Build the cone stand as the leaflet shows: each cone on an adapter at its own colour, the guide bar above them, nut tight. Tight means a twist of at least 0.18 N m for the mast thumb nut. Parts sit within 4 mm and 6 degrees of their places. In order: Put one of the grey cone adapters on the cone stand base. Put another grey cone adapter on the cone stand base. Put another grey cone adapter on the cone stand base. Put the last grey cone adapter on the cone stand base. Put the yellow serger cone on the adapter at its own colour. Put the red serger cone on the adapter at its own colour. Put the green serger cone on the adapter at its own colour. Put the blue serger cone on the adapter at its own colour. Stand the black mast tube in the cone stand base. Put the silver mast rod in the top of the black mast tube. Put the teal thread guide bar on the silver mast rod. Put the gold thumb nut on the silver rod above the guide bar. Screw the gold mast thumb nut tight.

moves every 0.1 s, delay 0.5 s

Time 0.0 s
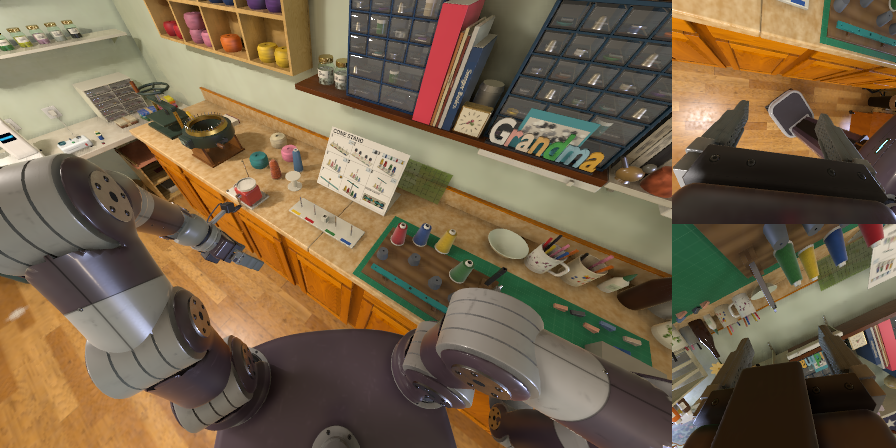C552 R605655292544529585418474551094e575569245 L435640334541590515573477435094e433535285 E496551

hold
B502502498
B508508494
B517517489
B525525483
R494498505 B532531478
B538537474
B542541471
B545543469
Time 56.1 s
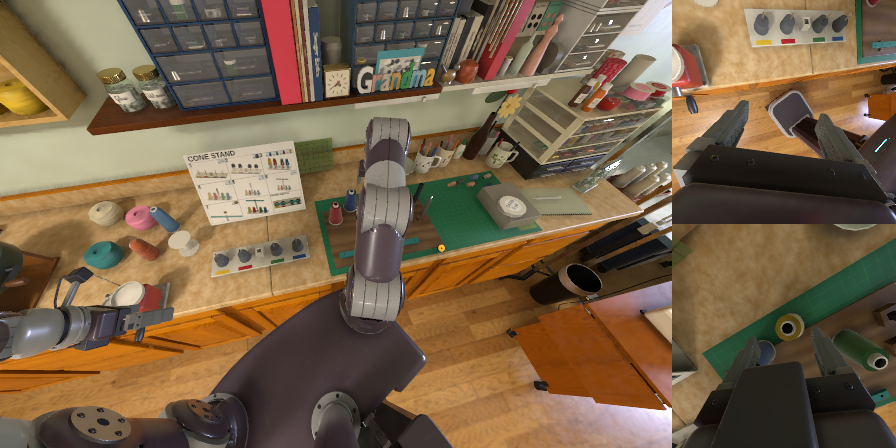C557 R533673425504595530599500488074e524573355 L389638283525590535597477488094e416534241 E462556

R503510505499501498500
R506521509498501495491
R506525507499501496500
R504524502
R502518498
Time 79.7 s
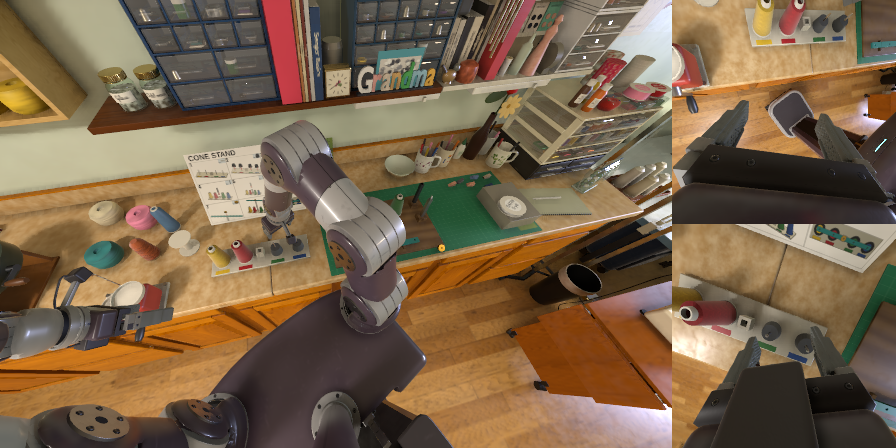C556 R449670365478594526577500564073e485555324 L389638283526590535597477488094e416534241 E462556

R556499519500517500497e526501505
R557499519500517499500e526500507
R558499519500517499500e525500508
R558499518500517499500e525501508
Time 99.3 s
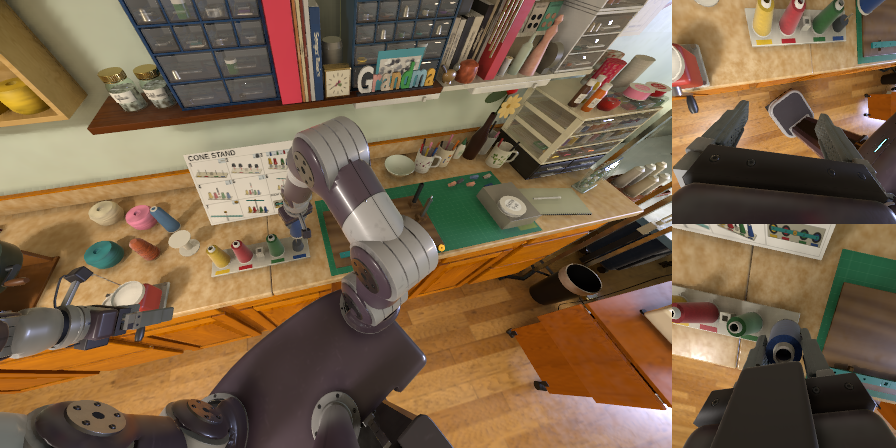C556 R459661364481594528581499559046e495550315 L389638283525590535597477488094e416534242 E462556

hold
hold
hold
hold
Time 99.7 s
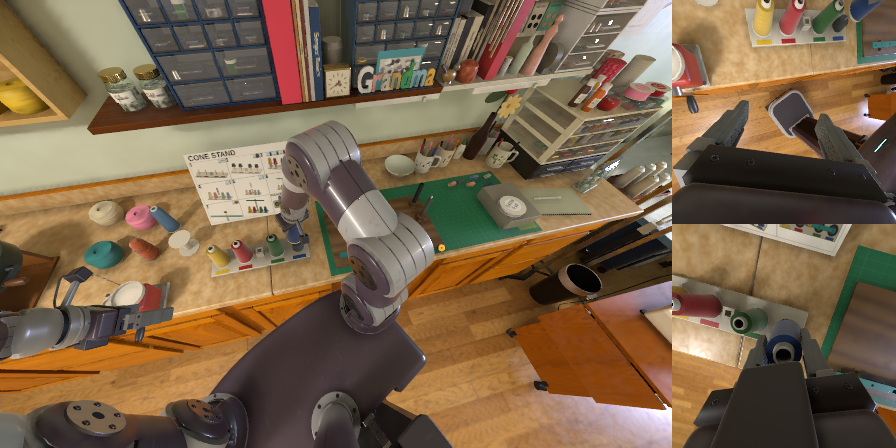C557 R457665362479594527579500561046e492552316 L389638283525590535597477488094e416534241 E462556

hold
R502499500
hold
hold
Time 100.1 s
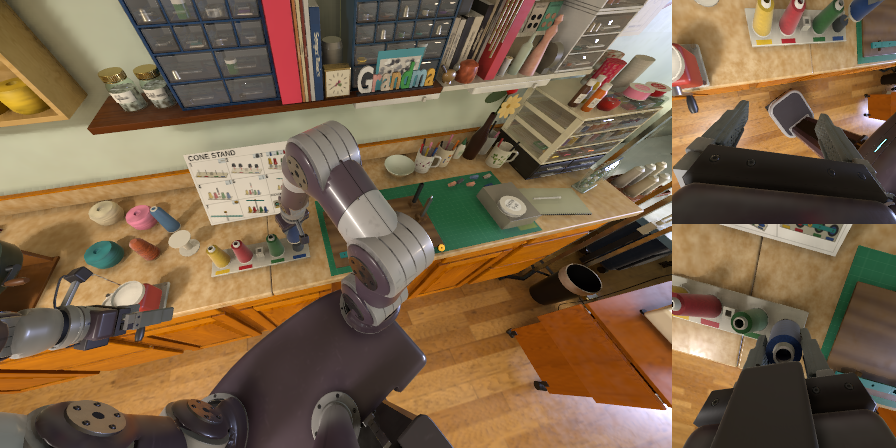C556 R457665362479594527579500561046e492552317 L389638283525590535597477488094e416534241 E462556

hold
R501506500500501500500
R502513501
R502518500
R501521500
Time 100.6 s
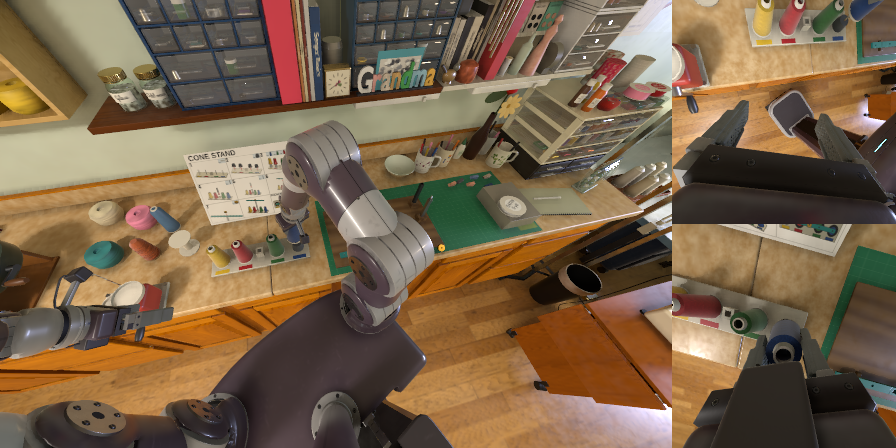C556 R457665362479594527579500561046e492552317 L389638283525590535597477488094e416534241 E462556

R501524500
R502525499e489516515
R502521498e490514513
R501517499e493512509
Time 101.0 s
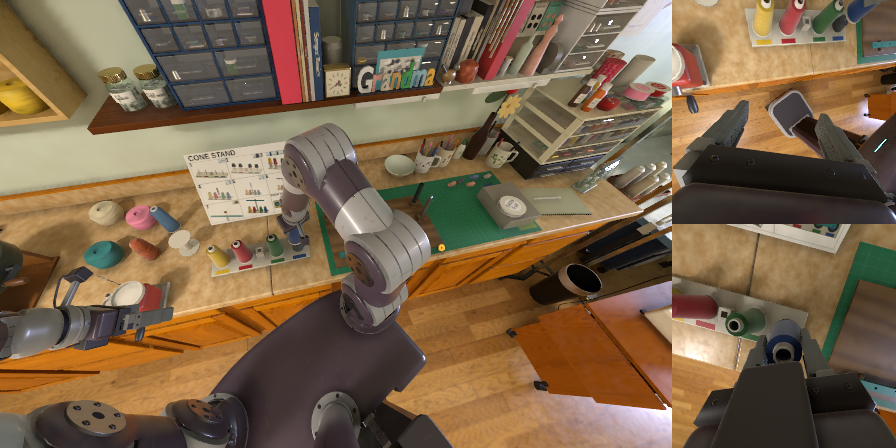C556 R457669363480594527579500561046e491554319 L389638283525590535597477488094e416534241 E462556

R501512499e496510506
R501507499e497506504
R501503499
hold
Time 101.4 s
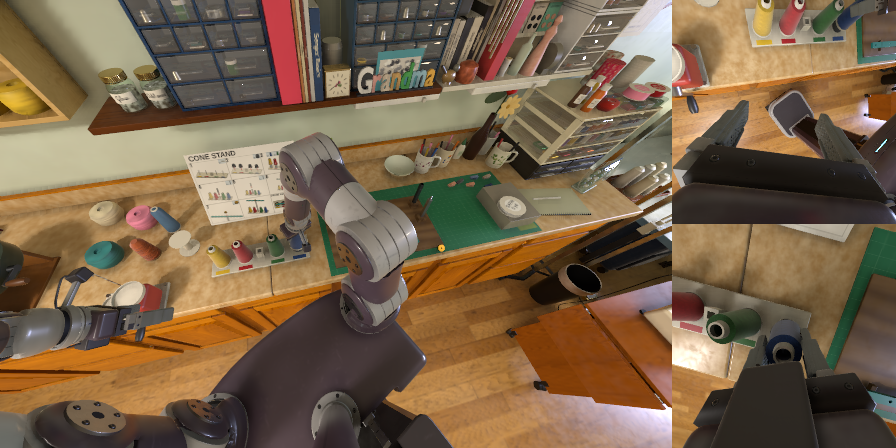C557 R457681363480594527579500561046e487562324 L389639283525590535597477488094e416534241 E462556

hold
R501500499500500500519
hold
hold
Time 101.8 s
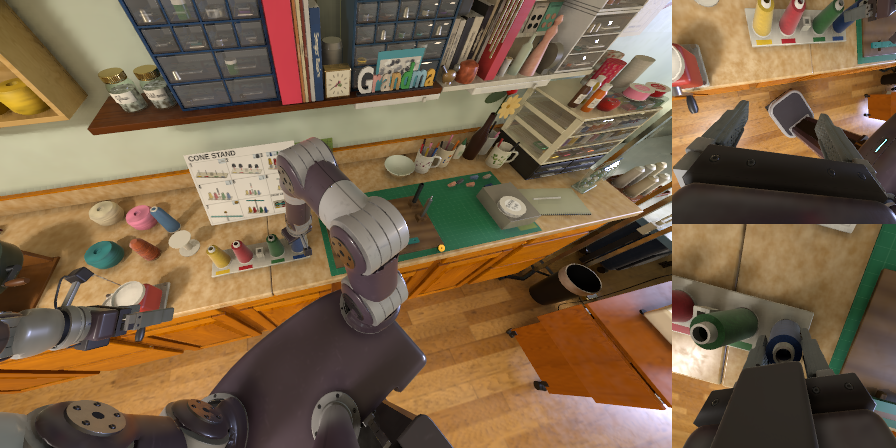C556 R457686363480594527579500561046e484567328 L389638283525590535597477488094e416534241 E462556

hold
hold
hold
R501486500
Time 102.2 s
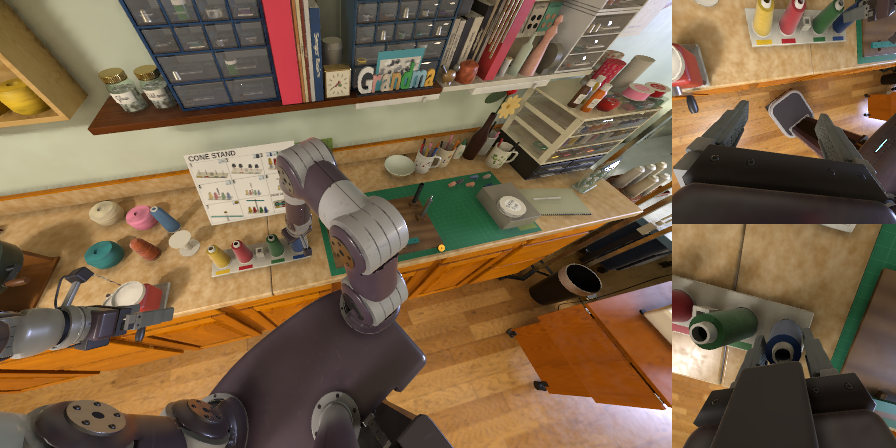C556 R457686363480594527580500561065e484567328 L389639283525590535597477488094e416534242 E462556

R502472500500500500503
R509464502500501500500e510469493 Le500501500
R518464506500503499493e512467498 Le500502500
R532476512500506498500e516476505 Le500502500
R545490518500508497500e521489510
R552496520499509497500e524495511
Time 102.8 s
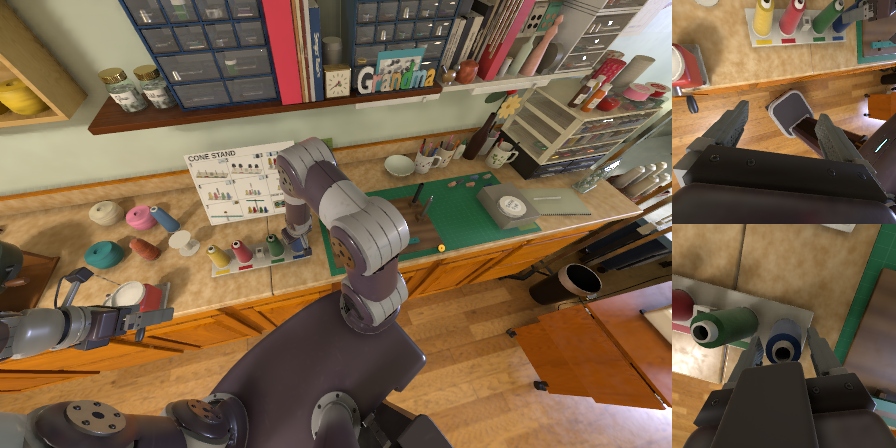C557 R458682363479594527579500561066e487562325 L389639283526590535597477488094e416534241 E462556

R554496520499509497496e525494513 Le499500500
R555495519500509497500e526496512
R556495520500509496497e528499509
R556495521499509496500
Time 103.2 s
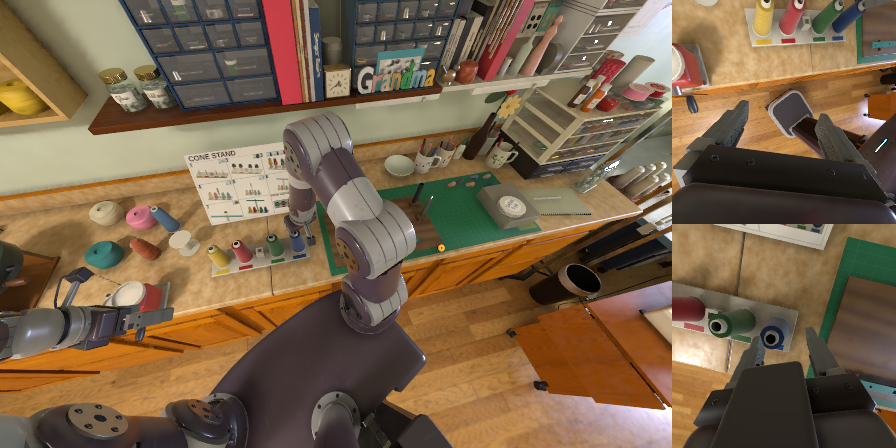C556 R467670367483594529583498556061e493552327 L389639283526590535597477488094e416534242 E462556

R556495520499509497500e528502504
R556494520499508497500e529503502
R556494520499508497497
R556494519499507497500
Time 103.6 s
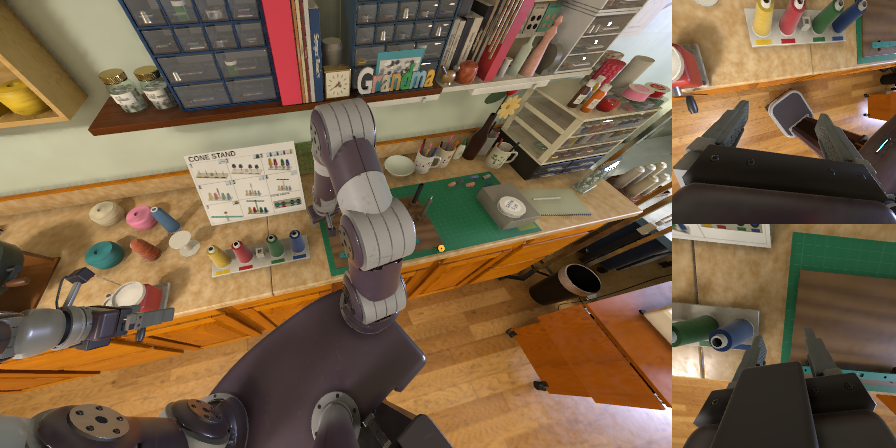C557 R486669374490595530589496546057e501550330 L389639283526590535597477488094e415535241 E462556

R554495518499506497500
R554496518499506497500
R553496518498506497500
R552495518498505497500
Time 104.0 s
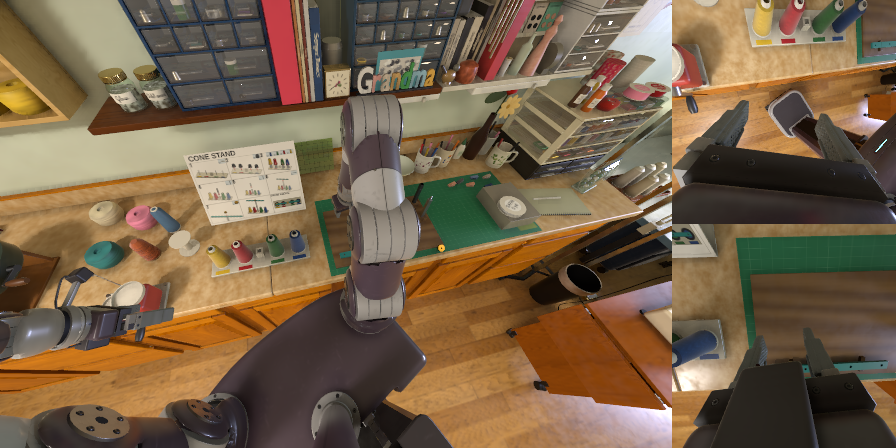C557 R511666384498596528594492533051e515551334 L389638283526590535597477488094e416534241 E462556

R551495517499503497500
R551495517499503497500
R551495518498502498500
R551496518498501498500
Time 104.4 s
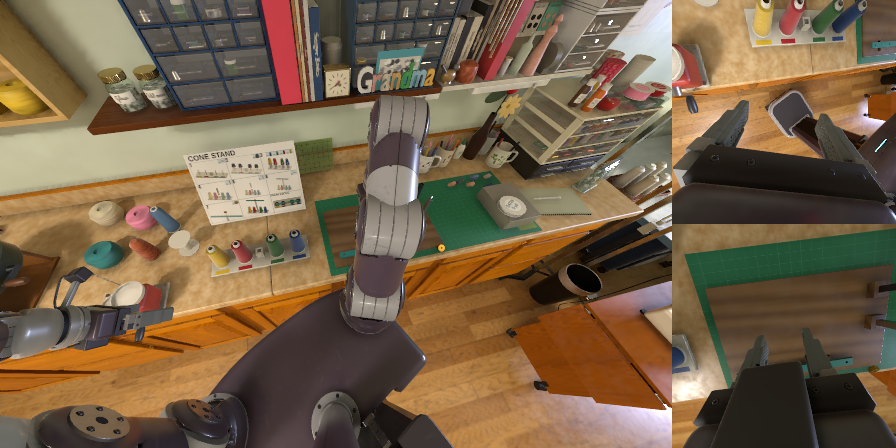C557 R534665392504596526596490525051e526553337 L389638283525590535597477488094e416534241 E462556

R551496517499501498500
R548495517500501500500
R544495516501500502500
R534497513504499507500
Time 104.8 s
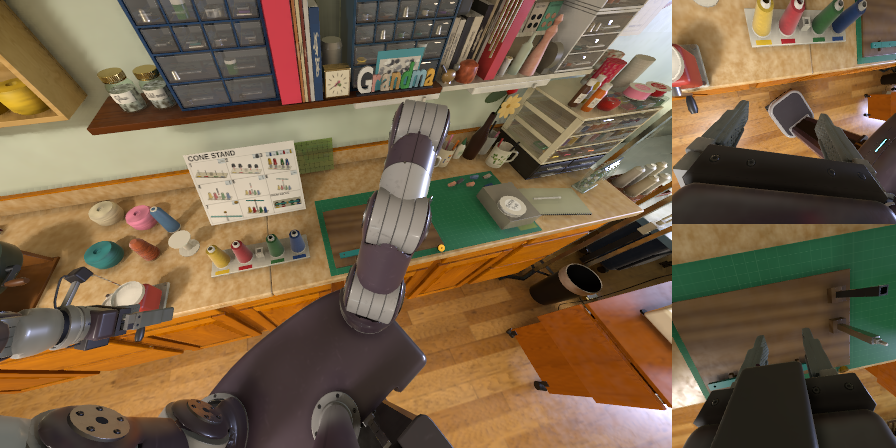C557 R553663399507597523597488521051e534557340 L389638283525590535597477488094e416534241 E462556

R522498510506498511500
R512501506506498509500
R506504502504499505500
R502503500
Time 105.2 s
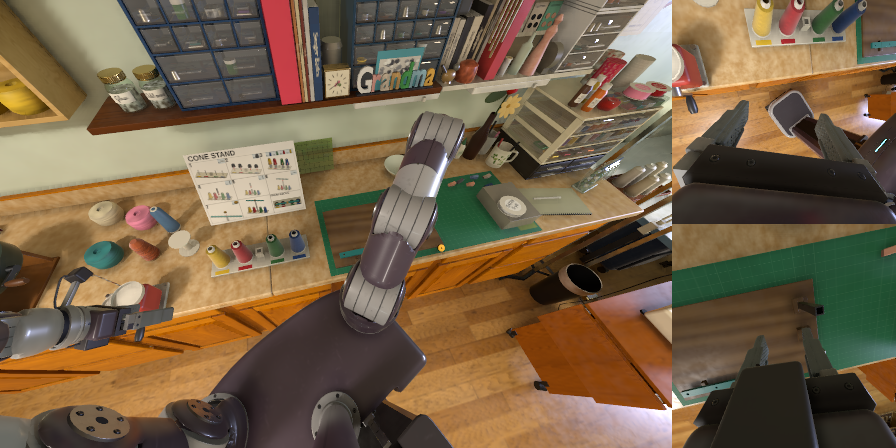C557 R577661408507598521597488520051e547568345 L389638283525590535597477488094e416534241 E462556

R500500500
R500499499501500500500
R500499499
hold
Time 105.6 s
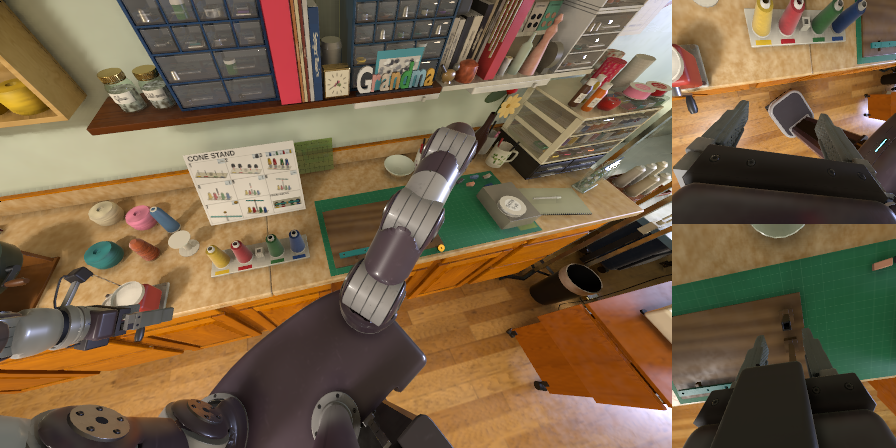C557 R586662412494596527597500523051e555575345 L389638283525590535597477488094e415534241 E462556

hold
hold
hold
hold
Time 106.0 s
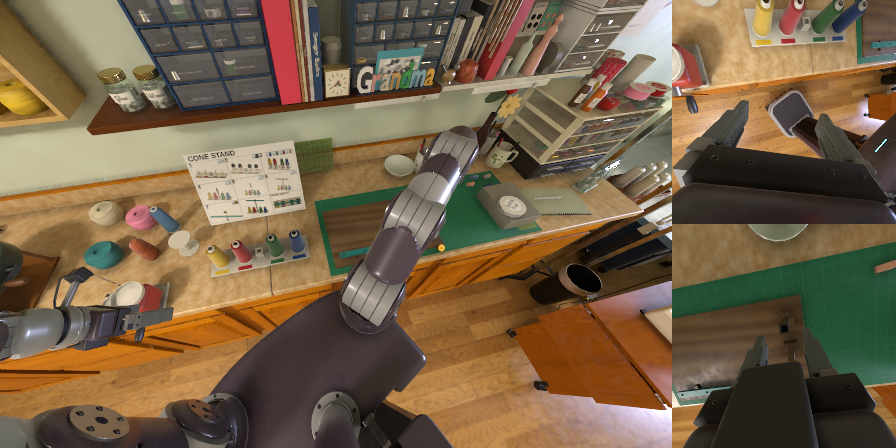C557 R586662413493596528597500523051e556575345 L389638283525590535597477488094e416534241 E462556

R499499498
R498498498
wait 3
R499508503
R498518507500500500495
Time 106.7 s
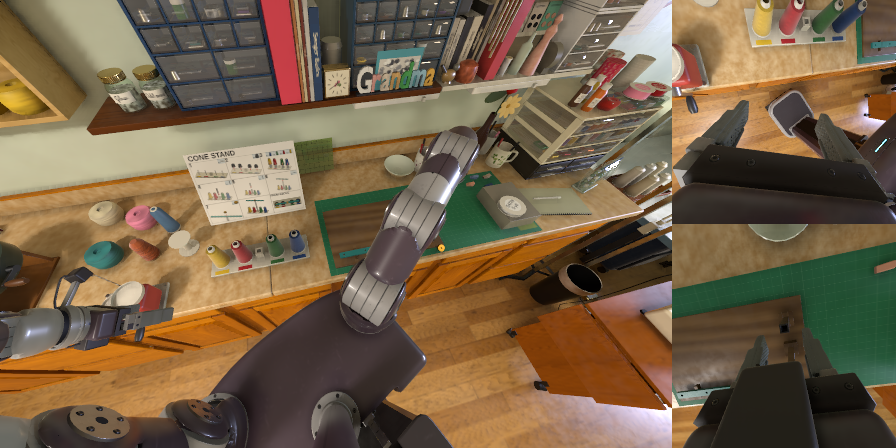C557 R586663412493596528597500523051e555575345 L389638283525590535597477488094e415534241 E462556

R498524509
R498525508500500500483
R498523504
R499518500
R500512499
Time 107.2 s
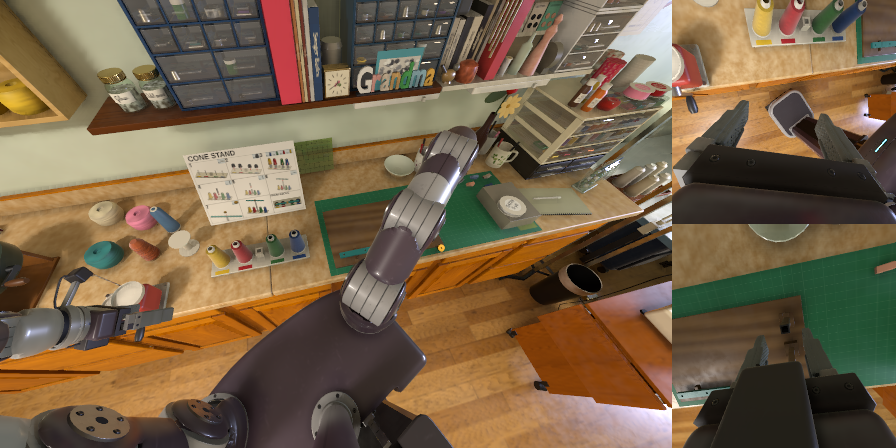C557 R586664413493596529597500523051e555576346 L389638283525590535597477488094e416534241 E462556

R500507498
R500502499
hold
hold
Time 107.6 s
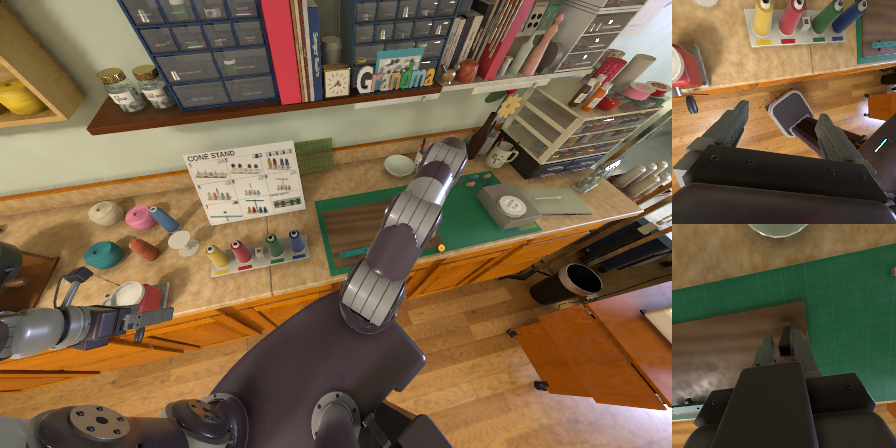C557 R585675417493596528597501523029e556586349 L389638283525590535597477488094e415534241 E462556

R499499498500500500472
hold
hold
hold
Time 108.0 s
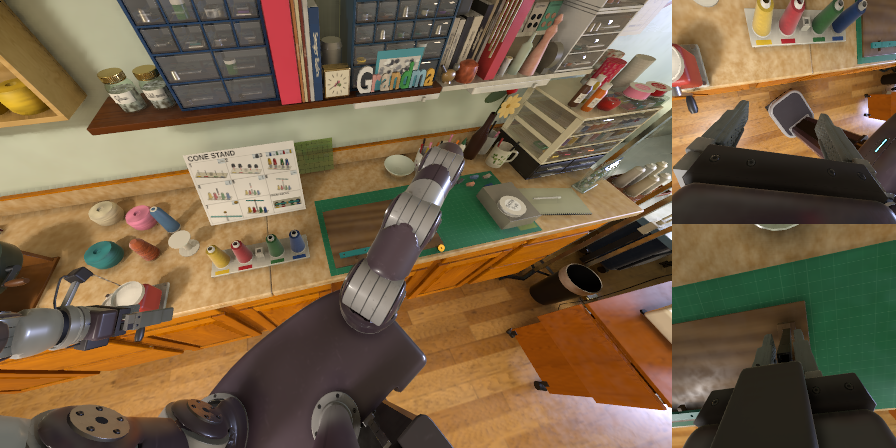C557 R585679417493596528597501523029e557589350 L389638283525590535597477488094e415534241 E462556

hold
hold
hold
hold
hold
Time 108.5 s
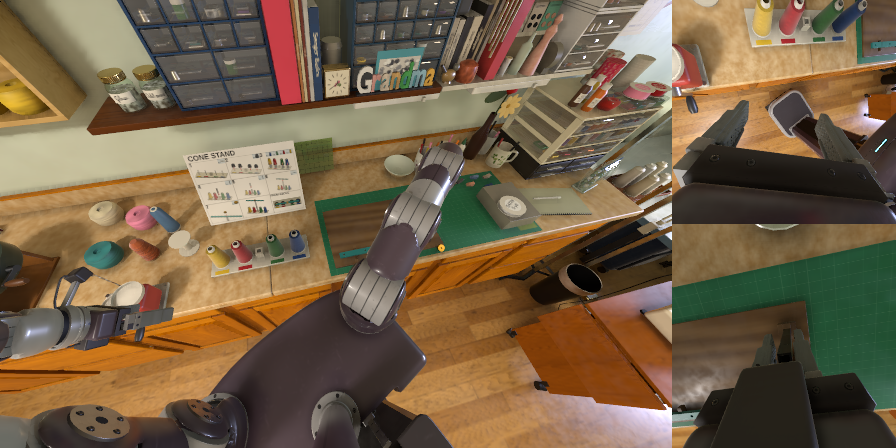C557 R585679417493596528597501523029e557589350 L389638283525590535597477488094e415534241 E462556

hold
R499497499500500500500
R499486499
R499475498
R500472498
R500477498
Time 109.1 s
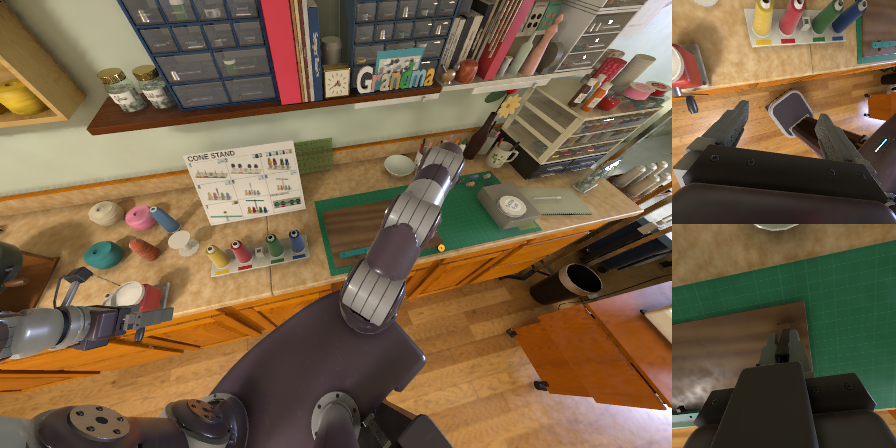C557 R585679417493596528597500523018e556588350 L389638283525590535597477488094e415534241 E462556

R500486499
R500495499
hold
hold
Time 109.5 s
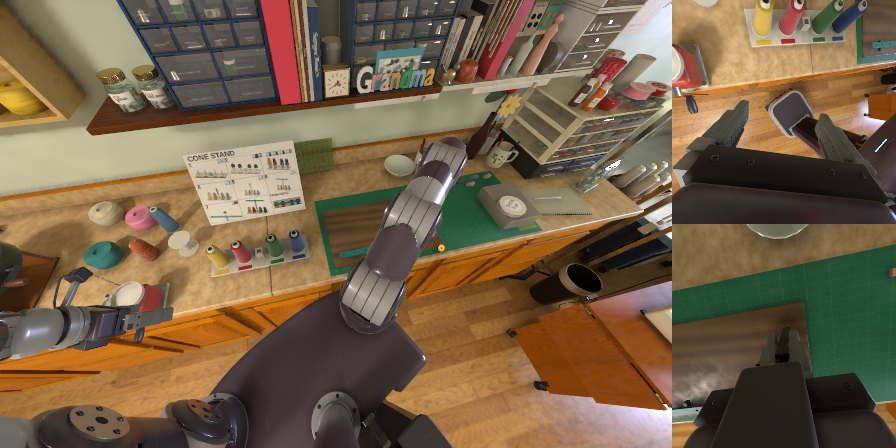C557 R585673417494596528597500523018e556584349 L389638283525590535597477488094e415534241 E462556

hold
hold
R487496493500502500500
R473494488499503500500
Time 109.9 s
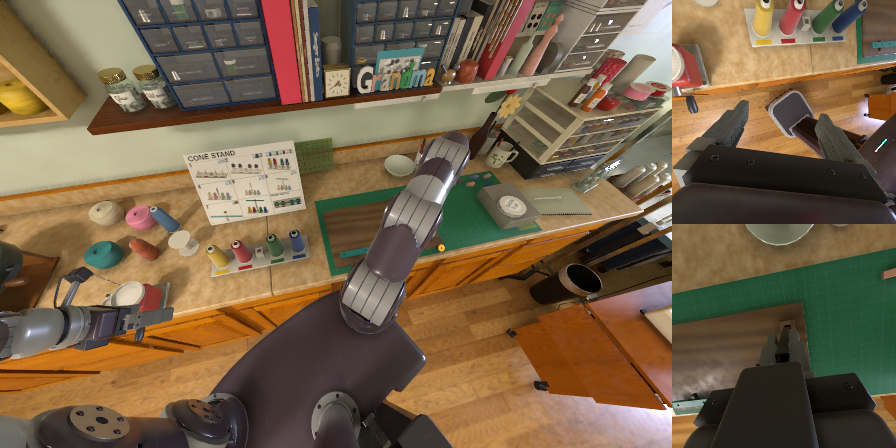C557 R585668417493596528597500523018e555581349 L389638283525590535597477488094e416534241 E462556

R461491484499504500500
R454490480498504501500
R451490479497504501500
R450491479497504501500
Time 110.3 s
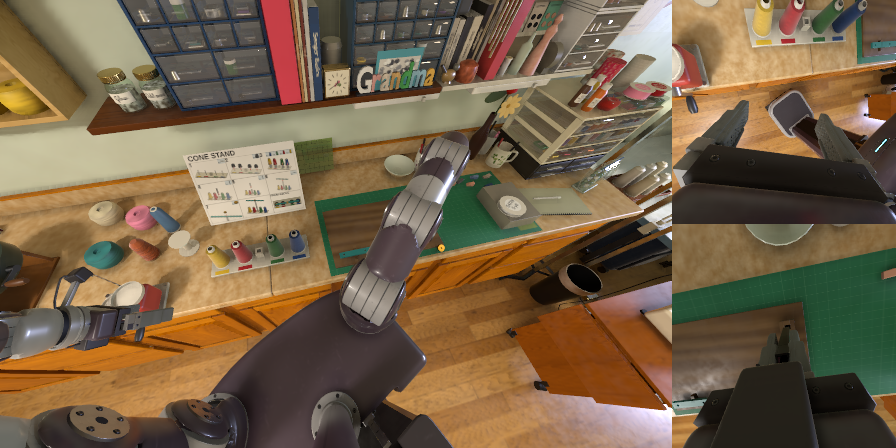C557 R584668417493596528597500522018e555581349 L389638283525590535597477488094e415534241 E462556

R450491480497503501500
R450491480498502501500
R450490479498502500500
R450490479498502500500
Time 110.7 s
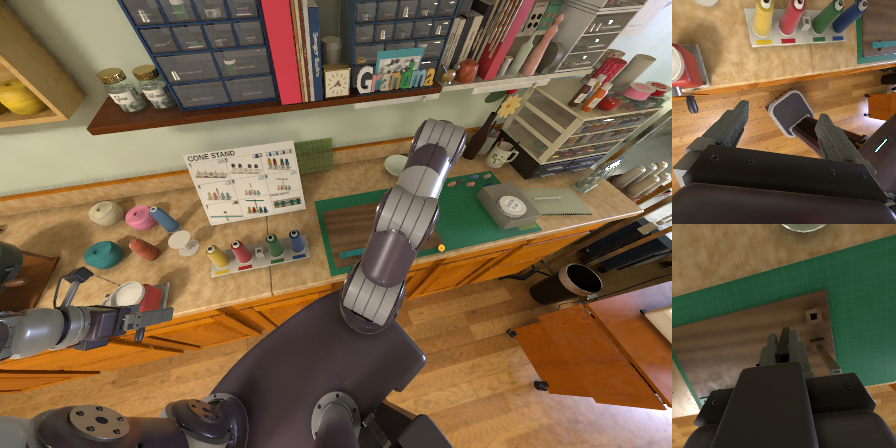C557 R567665410495596527599500516018e546568345 L389638283525590535597477488094e416534241 E462556

R450490479
R450491480
R451491480
R451491480498499500500
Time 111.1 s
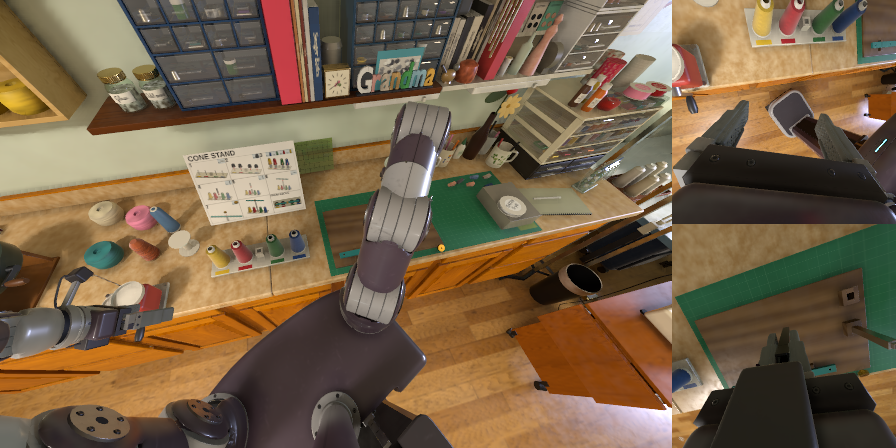C557 R545662401496597524599501511018e534558341 L389638283525590535597477488094e416534241 E462556

R451491480
R450490480499498500500
R450490480500497500500
R451491481500497501500
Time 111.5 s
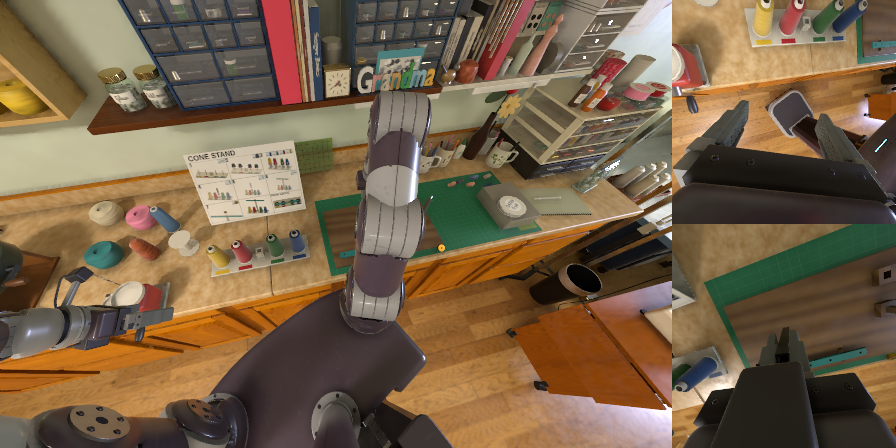C557 R523658393497597523600500509018e522550335 L389638283525590535597477488094e416534241 E462556

R450491481500497501500
R451491481500496500500
R450491481500496500500
R450491481500497501500
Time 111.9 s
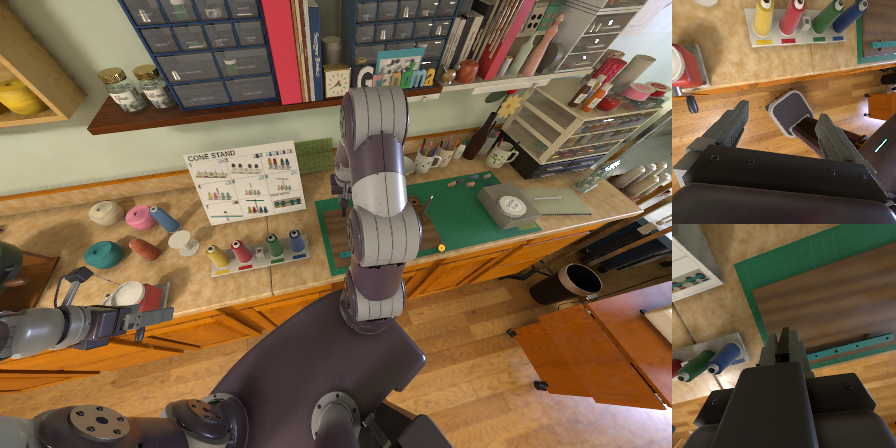C557 R499654384498597522599499512018e508544327 L389638283525590535597477488094e416534241 E462556

R450493480501497501500
R450496481501497501500
R451498481501497501500
R450499482501498502500
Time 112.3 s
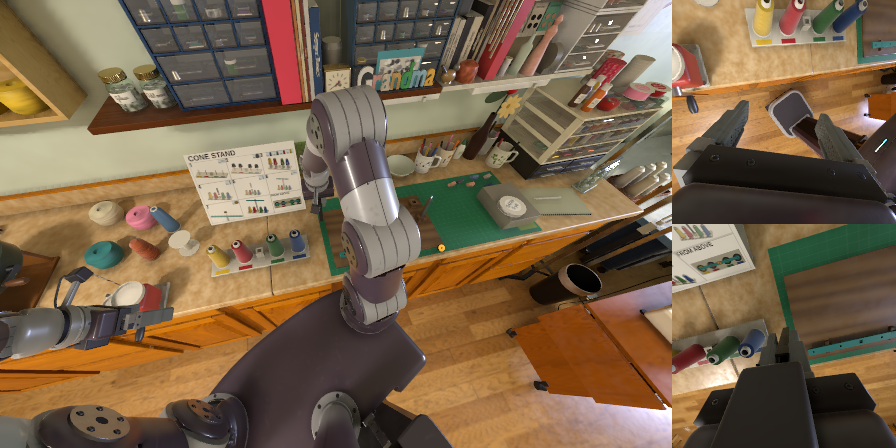C557 R477650376498597523599498517018e499542321 L389638283525590535597477488094e416534241 E462556

R449499481501498502500
R450499481502499502500
R450499482502500502500
R452502482
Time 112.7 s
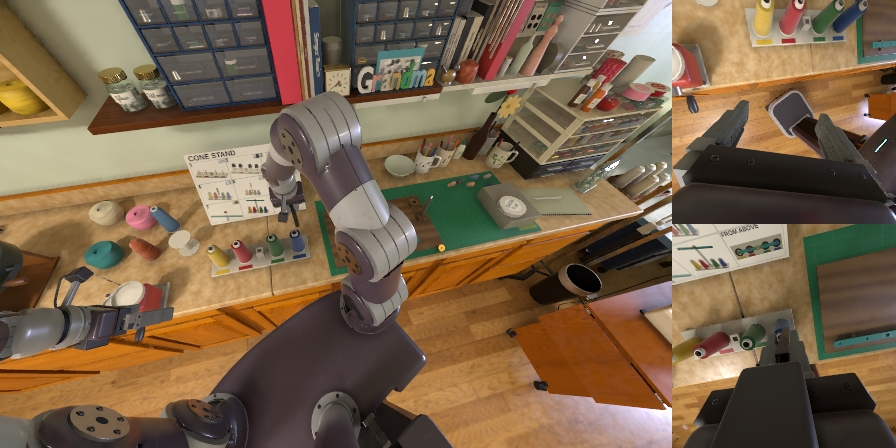C556 R457648369497597524598498520018e492543317 L389638283525590535597477488094e416534241 E462556

R464514487501500502500
R479525492
R491525497
R499519499
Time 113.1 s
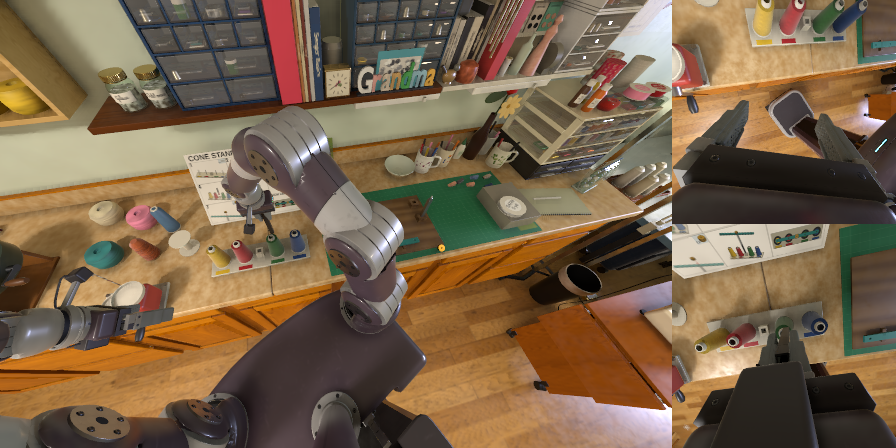C557 R435649360495596527598499522018e481546314 L389638283525590535597477488094e416534241 E462556

R501510500
hold
hold
hold
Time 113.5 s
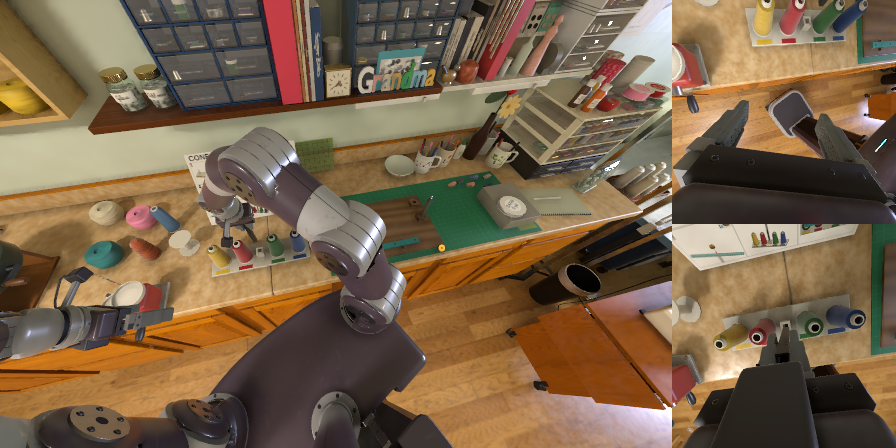C556 R422657355494596528598500521018e470555314 L389638283525590535597477488094e417534241 E462556

hold
hold
R502499500
R503499501
hold
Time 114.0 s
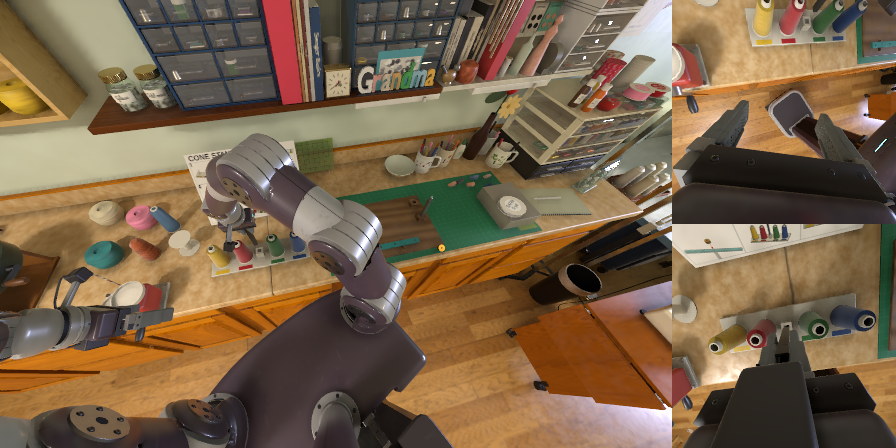C556 R421660355493596528598501521018e468556314 L389638283525590535597477488094e416534241 E462556

hold
hold
hold
hold
hold
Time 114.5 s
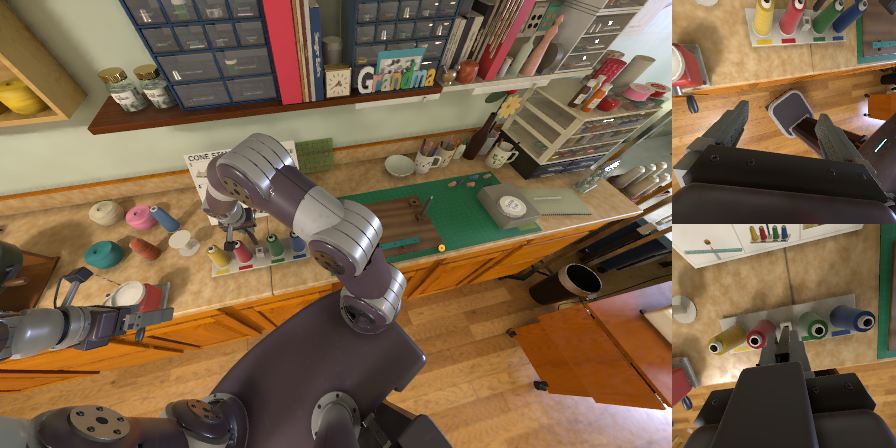C556 R422660356493596528598500521018e469556314 L389638283526590535597477488094e417534241 E462556

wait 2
R502508498
R501518498
R500521498
R501520497
R501514498
R501509499
R502506499
R502505499
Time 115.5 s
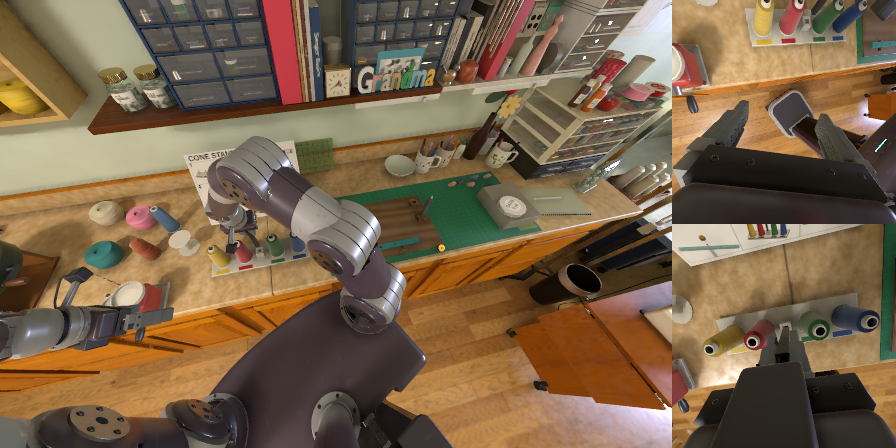C556 R422664356494596528598500521018e467559315 L389638283525590535597477488094e416534241 E462556

R502507500
R501509500
R501511500
R501512500
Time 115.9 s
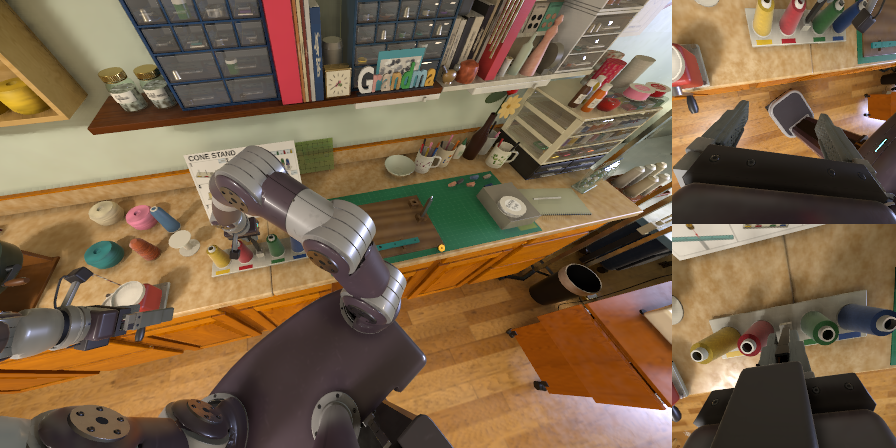C557 R421672355494596528598500521018e464563316 L389638283526590535597477488094e417534241 E462556

R501510500
R501507500
hold
R502502500
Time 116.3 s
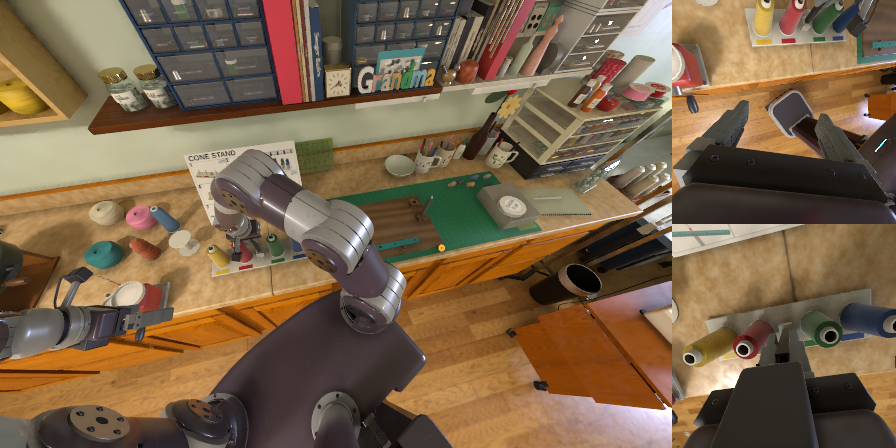C556 R421676355494596528598500521018e463567317 L389638283526590535597477488094e416534241 E462556

hold
hold
R502502500500500500517
hold
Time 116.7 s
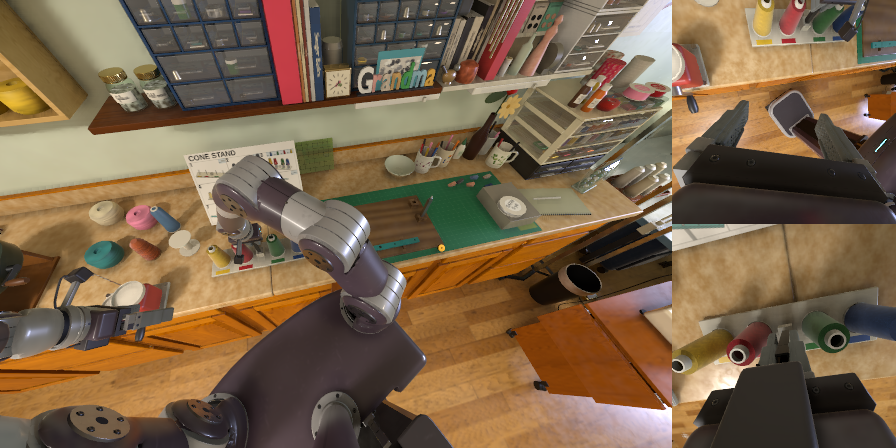C556 R421679355494596528598500521018e462569318 L389638283525590535597477488094e416534242 E462556

hold
hold
hold
R501499499
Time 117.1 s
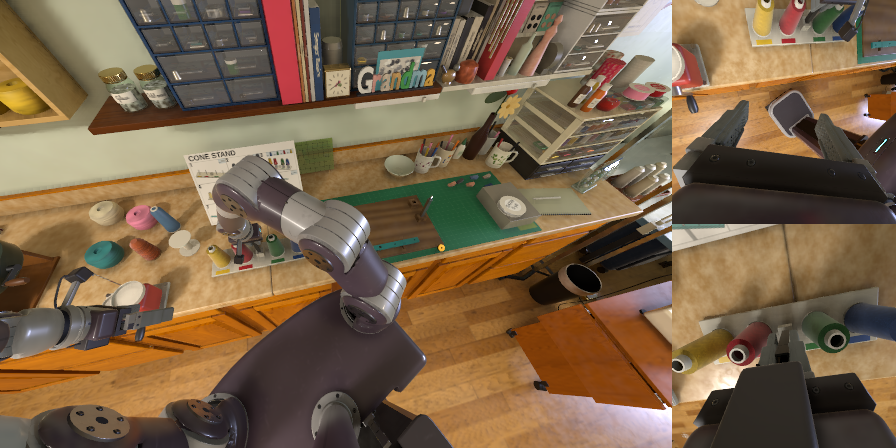C556 R421679355493596528598500522018e462569318 L389638283526590535597477488094e416534242 E462556

hold
hold
hold
R502486500
